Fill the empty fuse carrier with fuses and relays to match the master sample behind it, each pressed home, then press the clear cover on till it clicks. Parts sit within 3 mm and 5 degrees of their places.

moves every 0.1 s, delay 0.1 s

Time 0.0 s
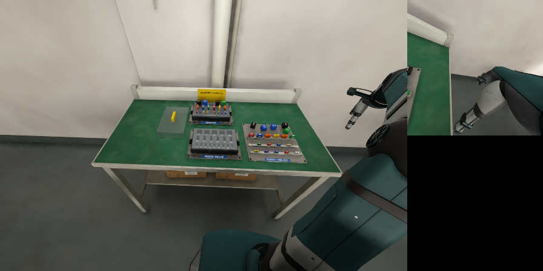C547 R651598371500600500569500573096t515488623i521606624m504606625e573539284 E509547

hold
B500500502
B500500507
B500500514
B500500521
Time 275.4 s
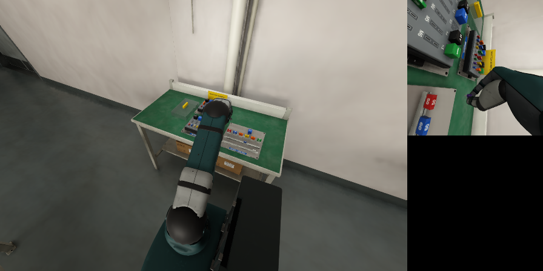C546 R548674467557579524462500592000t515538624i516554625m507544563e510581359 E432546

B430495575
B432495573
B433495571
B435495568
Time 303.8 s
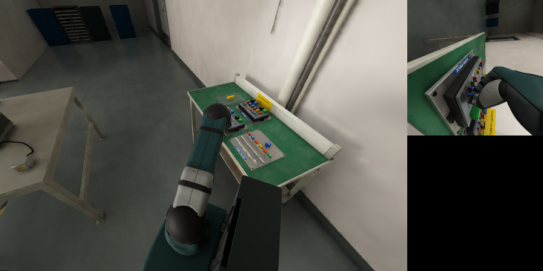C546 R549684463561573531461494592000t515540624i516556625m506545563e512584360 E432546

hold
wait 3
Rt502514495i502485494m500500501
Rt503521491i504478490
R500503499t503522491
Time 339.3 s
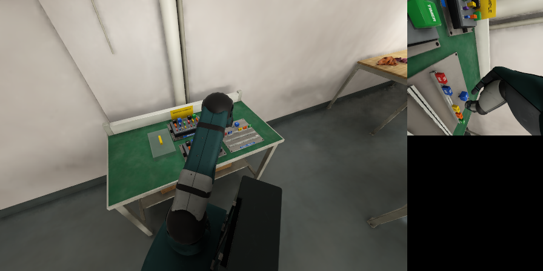C546 R548677449561575525461501592010t515529625i515565626m506543574e511572354 E432546

R498524499501500499500
R498519499
R499513500
R499507500
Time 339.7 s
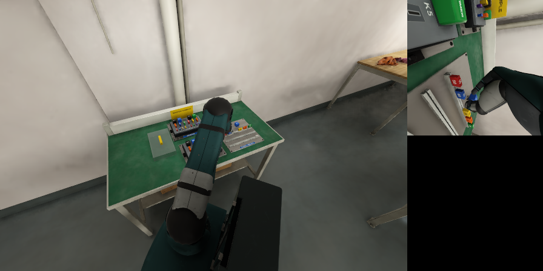C546 R547686449562574527460500592010t515529625i515565626m506543574e512577357 E432546

hold
R500499500500500500500
R500499500
hold
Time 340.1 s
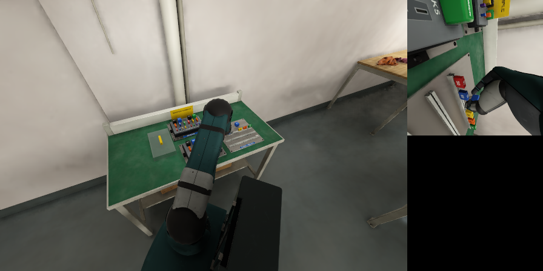C546 R547687449562574527460500592010t515529625i515565626m506543574e512578357 E432546

hold
hold
R499505500
R498510499
R499511499501500499500
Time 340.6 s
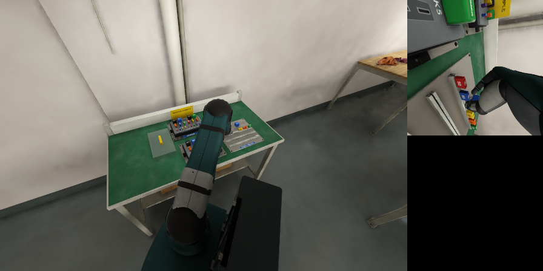C546 R547689449562574527460500592010t515529625i515565626m506543574e512579357 E432546

R500509500
R500505500500500500500
hold
hold
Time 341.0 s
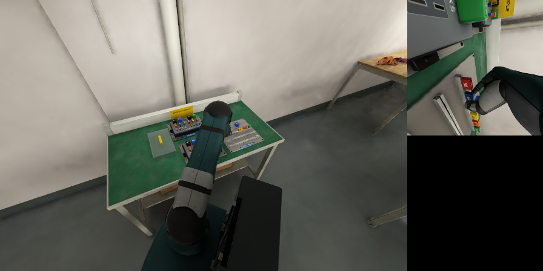C546 R547692449562574527460500592010t515529625i515565626m506543574e512581358 E432546

Rt500506500i501494500
hold
Rt500506500i501494500
Rt500506500i500494500
Rt500505500i500494500
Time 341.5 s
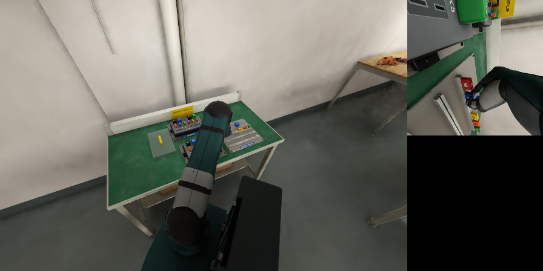C546 R547692449562574527460500592000t515536625i516558626m506543574e512581358 E432546

Rt500503500
Rt501507497i501492497m500500499
Rt502514495i503486494m500500497
Rt502519492i503482491
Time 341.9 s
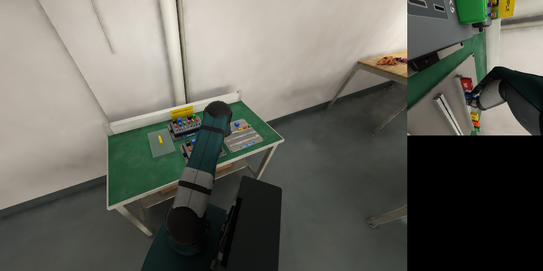C546 R547692449562574527460500592000t515537625i516556626m506544573e512581358 E432546

Rm500500497
Rt502519493i504481493m500500497
Rm500500497
Ri503481492m500500497
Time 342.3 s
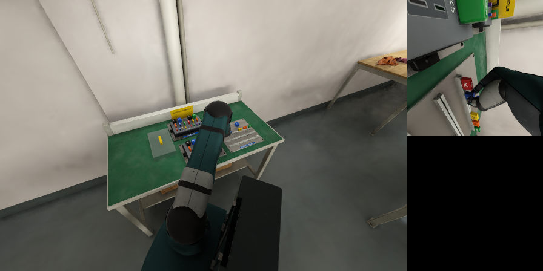C546 R547692449562574528460499592000t517538624i525556626m506544569e512581358 E432546

R499500499i494480491m500500497
R499495498
R500487499t501518493m500500497
R500478501i493479490m500500497
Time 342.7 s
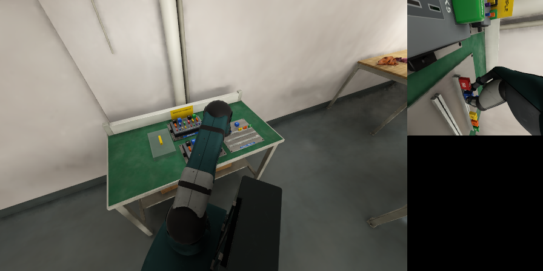C546 R547689449562574528460499592000t518538624i528555626m506544566e512579357 E432546

R502472503
R507468513t507516494i495482491m500501498
R511470523t513517494i501484493
R516480531499501500500t515519493i503486494m500501499
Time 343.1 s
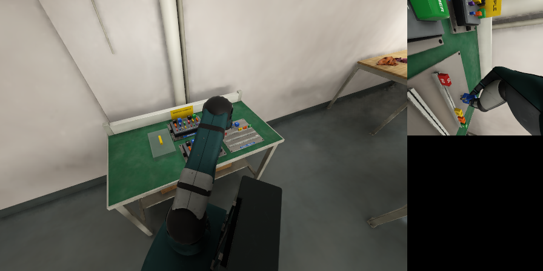C546 R550676455562574527460500592000t510537624i516553625m506544563e511574355 E432546

R519491536
R517497535
R513499528t504520493i502483493
R507499515
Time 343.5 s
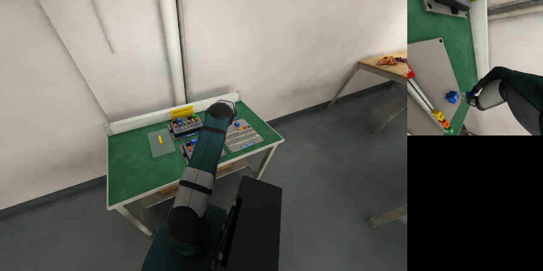C546 R557674469562574526461501592000t521538624i519556626m506545563e514585359 E432546

R501500505t499518493i501481492
R499500501
hold
B500500501
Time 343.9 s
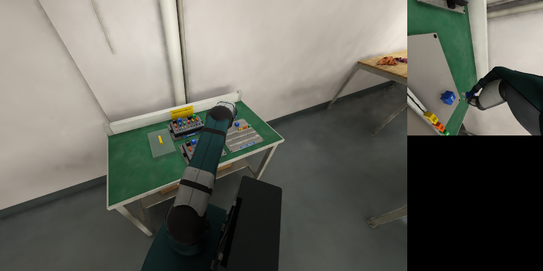C546 R558674470562574526461501592000t518539624i519556626m506545563e514587360 E432546

B497500503
B492500508
B487500511
B481500514
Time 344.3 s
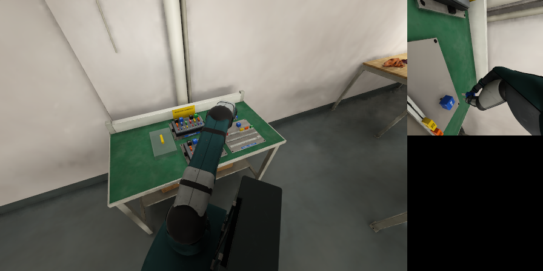C546 R558674470562574526461501592000t518538624i519556626m506545563e514587360 E432546

B476500518
B471500521
R500500499 B466500525
B461500531
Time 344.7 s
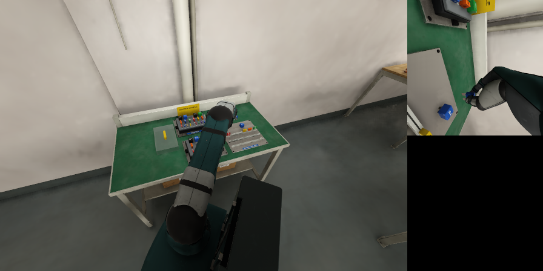C546 R558674470563574526461501592000t518538624i519556626m506545563e514587360 E432546

R500500500 B457500537
B453500543
R499500500 B449499549
B445499555
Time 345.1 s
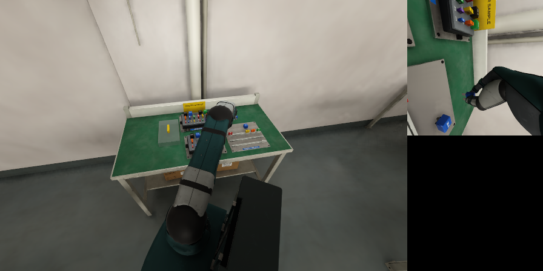C546 R557674470562574526461500592000t518538624i519556626m506545563e514587360 E432546

B442498560
B439498564
R499500501 B436497567
B434497571
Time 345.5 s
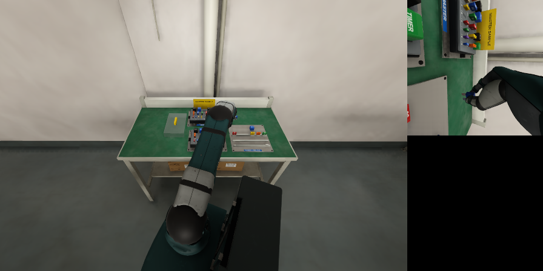C546 R557674470562574526461500592000t518538624i519556626m506545563e514587360 E432546

B432496574
B430496576
B428496576
B428496577
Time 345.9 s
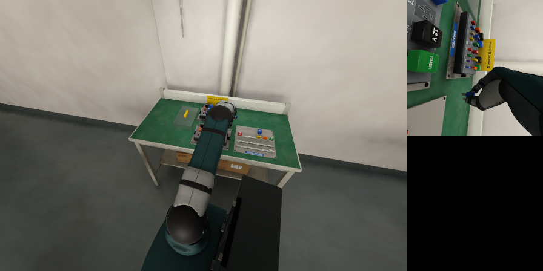C546 R557674470562574526461500592000t518538624i519556626m506545563e514587360 E432546

B428495579
B428495578
B428495576
B428495575
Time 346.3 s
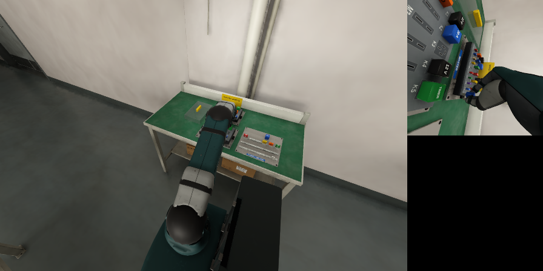C546 R557674470562574526461500592000t518538624i519556626m506545563e514587360 E432546

B430495574
B432495572
B434495569
Rt501517494i501480491 B436496566
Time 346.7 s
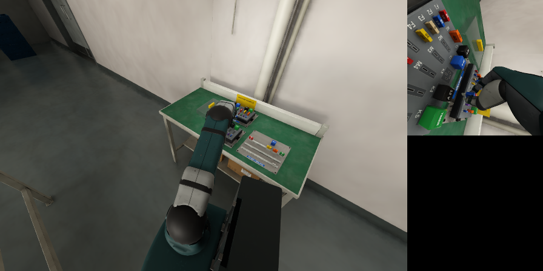C546 R557674470562574526461500592000t518538624i519556626m506545563e514587360 E432546

B439496563
B442496561
B446496556
B450497551
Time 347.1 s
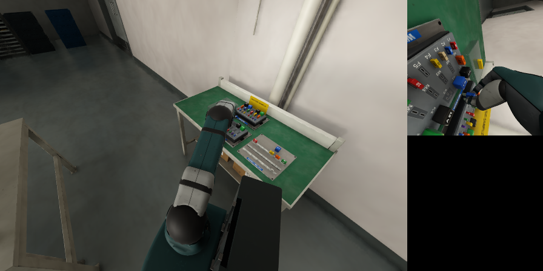C546 R557674470562574526461500592000t518537625i516555626m506545563e514587360 E432546

R500500500 B454497546
B459498543
R500500500 B463498537
B468498532
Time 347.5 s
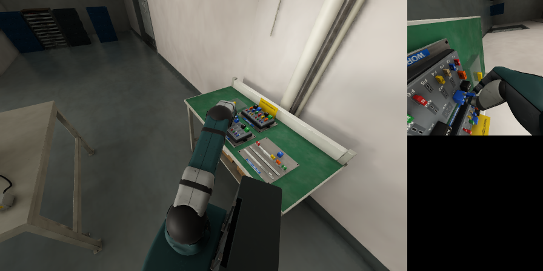C546 R557674470562574526461500592000t518537625i516555626m506545563e514587360 E432546

B473498526
R500500500 B478499519
Rt500518493 B484499513
R501500500 B489499510
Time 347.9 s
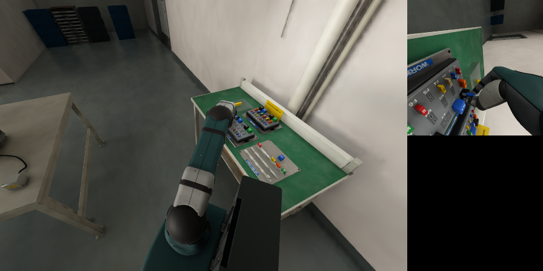C546 R557674470562574526461500592000t518537625i516555626m506545563e513587360 E432546

R500500500500500500500 B494499506
hold
hold
hold
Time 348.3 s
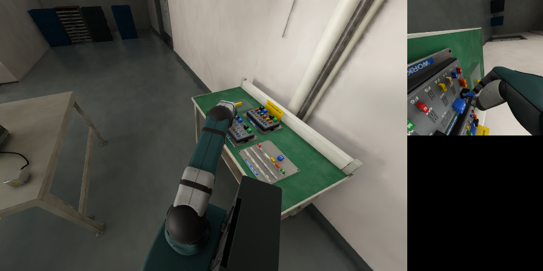C546 R558674470562574526461500592000t517537625i516555626m506545563e514587360 E432546

R499508501 B500500500
R498515502
R497516503501499500500
R497512502
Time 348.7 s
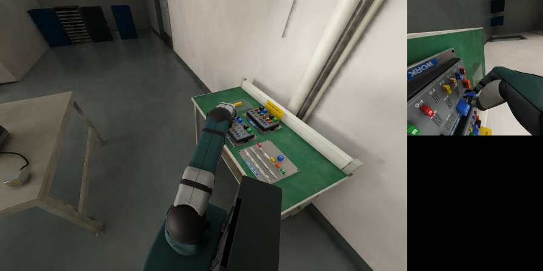C546 R557679471562574527461500592000t517537625i516555626m506545563e514590361 E432546

R498506501
hold
hold
hold
hold
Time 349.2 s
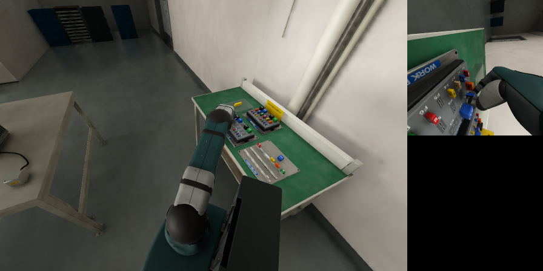C546 R556681471562573527460500592000t517537625i516555626m506545563e514592362 E432546

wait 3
Rt499518493
hold
hold
R500500500500499499500
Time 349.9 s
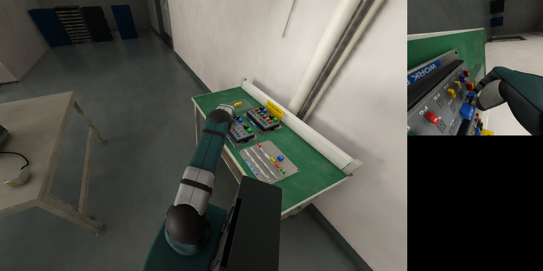C546 R556681471562573527460500592000t515537624i516555626m506545563e514592362 E432546

R499501500501499498500
R498502499502499498500
R497502499502498497500
R498501500t503518493
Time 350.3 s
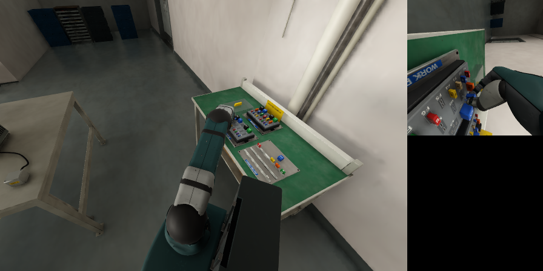C546 R556681471564570530458499591000t514537624i516555625m506545563e514591362 E432546

R499502500501499499500
R500502500
R500502500
R500502500
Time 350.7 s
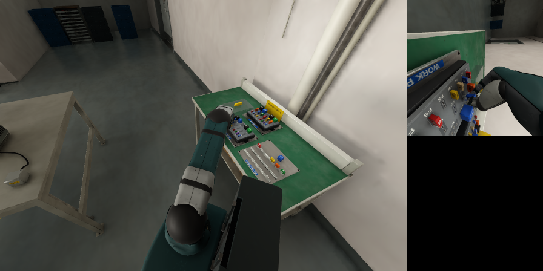C546 R555682471565570531458499591000t514537624i516555625m506545563e513592362 E432546

R500502500
R501502500
R501503500
R501503500500500500500
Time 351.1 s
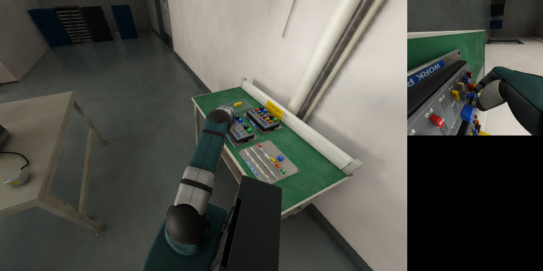C546 R556683472565569531458499591000t514537624i516555625m506545563e514593362 E432546

R501504499
R501504499t505518493i503482492
hold
hold
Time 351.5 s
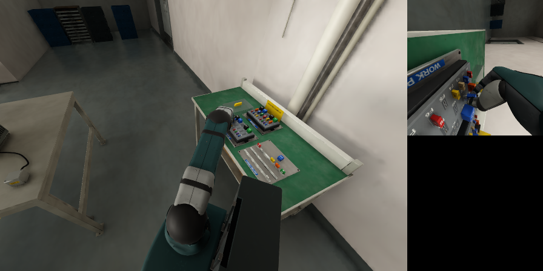C546 R556683472565569531458499591000t514538624i516555625m506545563e514593362 E432546

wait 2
R500501500
R500499500
R500498500
R501497500
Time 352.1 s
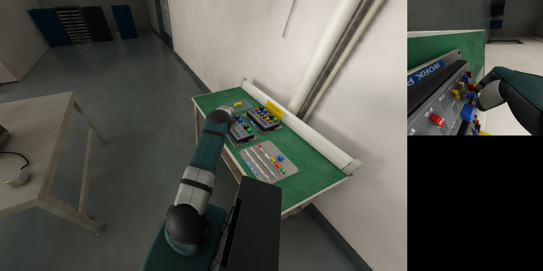C546 R556682472565569531458499591000t515537624i516555625m506545563e514592362 E432546

R501496500
R500496500
hold
hold
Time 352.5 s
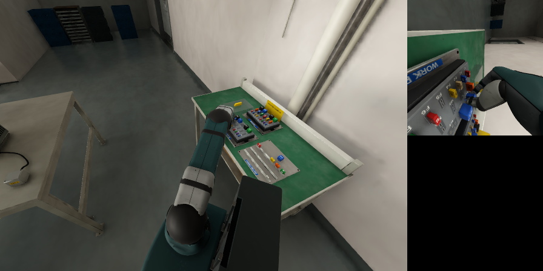C546 R556681472565569531458499591000t515537624i516555625m506545563e514591362 E432546

hold
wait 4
R500500500501501501500
hold
R500500500502502503500
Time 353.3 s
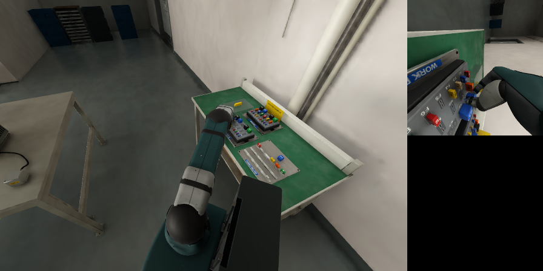C546 R556681472565570531459498591000t515537624i516555625m506545563e514592362 E432546

R500500500504504505500
R501501500504505506500
R501501500504504505500
R500500500503503503500
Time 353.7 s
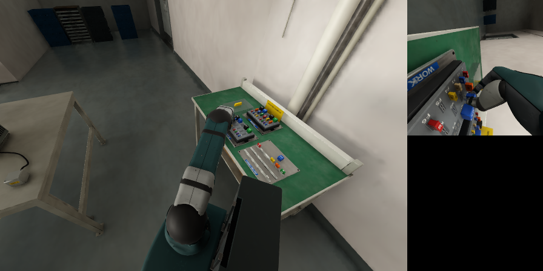C546 R556682472561573531465489593000t515537624i516555625m506545563e514592362 E432546

hold
R500500500501501501500
R500501500501501501500
hold
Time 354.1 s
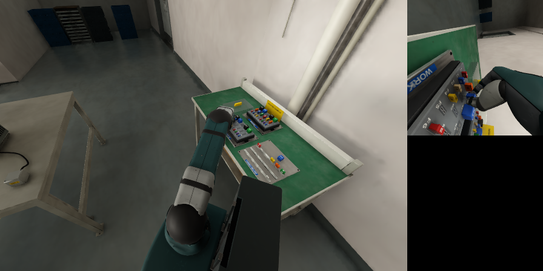C546 R556682472560574532467487593000t515537624i516555625m506545563e514592362 E432546

R500501500
R500502500
R500503500
hold
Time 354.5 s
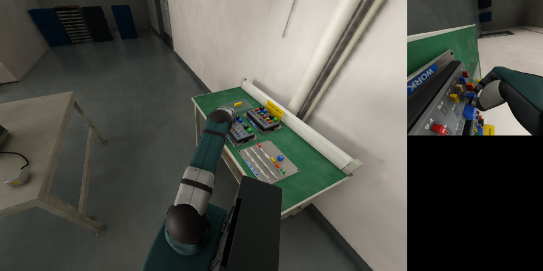C546 R556682472560574532467487593000t515537624i516555625m506545563e514592362 E432546

R499503499
R500504500
R500504500
hold
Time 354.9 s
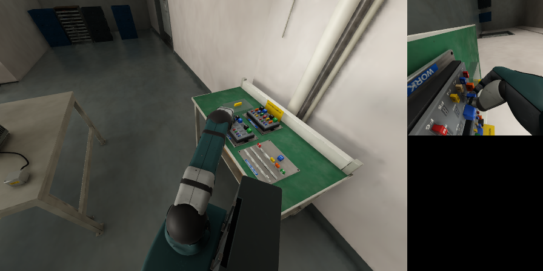C546 R556683472560573532467486593000t514538624i516555625m506545563e514593362 E432546

hold
hold
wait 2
R500501500
R500499500t505518493
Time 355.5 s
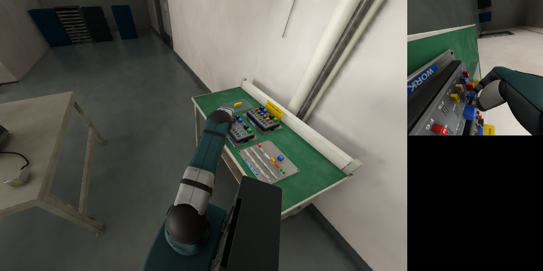C546 R556683472560573532467486593000t514538624i516555625m506545563e514593362 E432546

R500498500
R500497500
R500496500
R500496500
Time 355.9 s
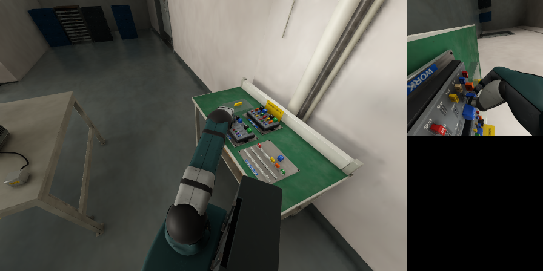C546 R556682472560574532467487593000t516537624i516555625m506545563e514592362 E432546

hold
hold
hold
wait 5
R499501500499499499500
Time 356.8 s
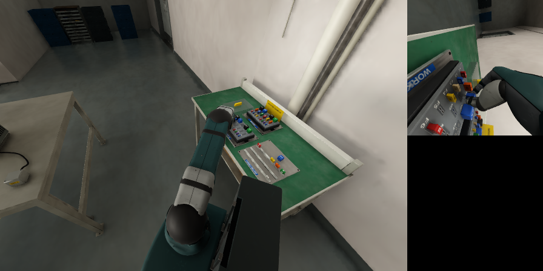C546 R556681472560574532467487593000t516537624i516555625m506545563e514591361 E432546

R499502499498498497500
R498502499497497496500
R498501499498497496500
R499501499499498498500
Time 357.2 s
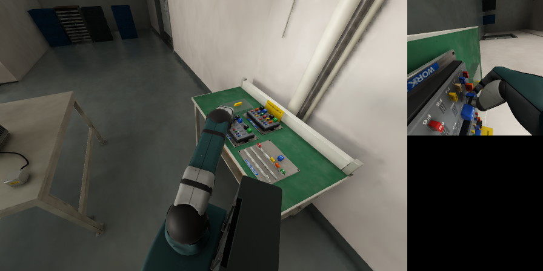C546 R556682471562572532463492592000t516537624i516555625m506545563e514592362 E432546

R500501499499499499500
R500501500499499499500
R500501500
R500502500
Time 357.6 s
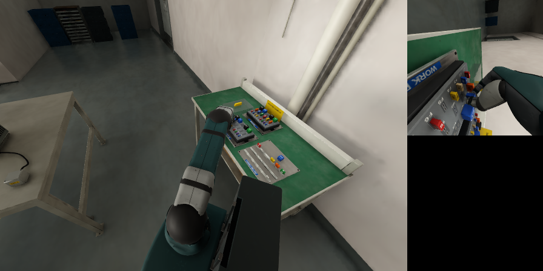C546 R556682471563571532461493592000t516537624i516555625m506545563e514592362 E432546

R500502500
R500503500
R500504500
R500504499
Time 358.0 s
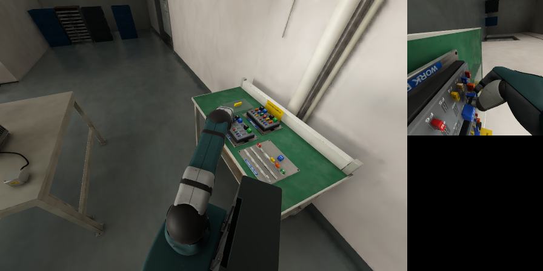C546 R556683472563571532461493592000t515538624i516555625m506545563e514592362 E432546

R501505499
hold
R500505500
hold
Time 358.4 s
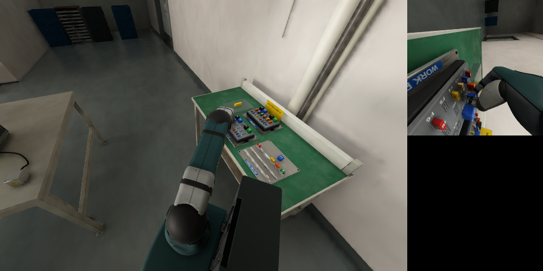C546 R556683472563571532462493592000t515538624i516556625m506545563e514593362 E432546

R500505499
hold
hold
R500502500
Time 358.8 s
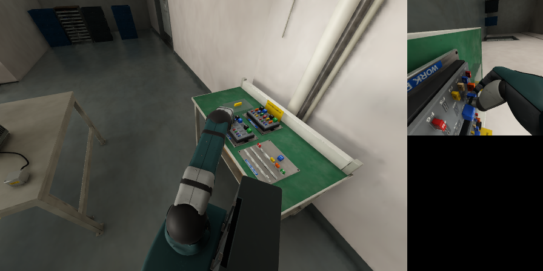C546 R556683472563571532462493592000t515538624i516556625m506545563e514593362 E432546

R500499500
R500498500
R500497500
R501497500
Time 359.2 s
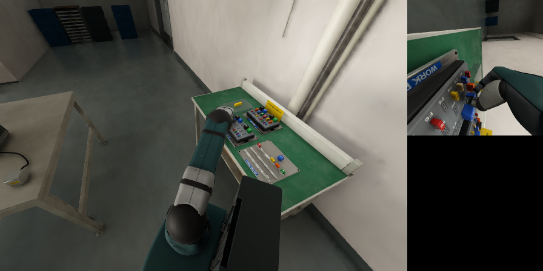C546 R556682471563571531462493592000t516538624i516556625m506545563e514592362 E432546

R501497500
R500498500
Rt502518493
hold
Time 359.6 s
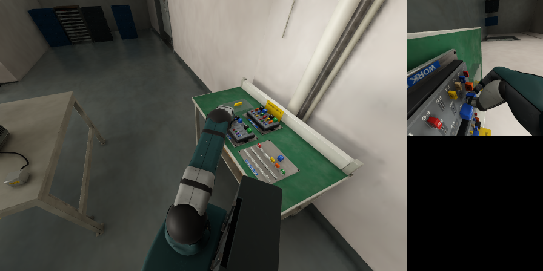C546 R556681471563571531462493592000t516538624i516556625m506545563e514591362 E432546

hold
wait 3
R500501500
R499501500500499499500
R499501500
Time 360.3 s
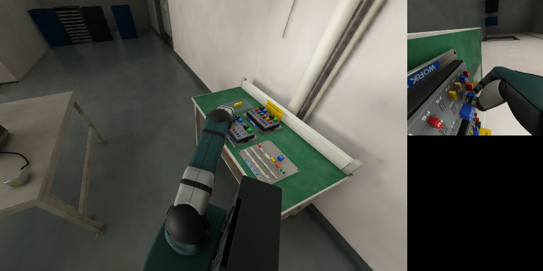C546 R556681471563571532461493592000t516538624i516556625m506545563e514592362 E432546

R499501500
R499502500
R499502500
R500502500
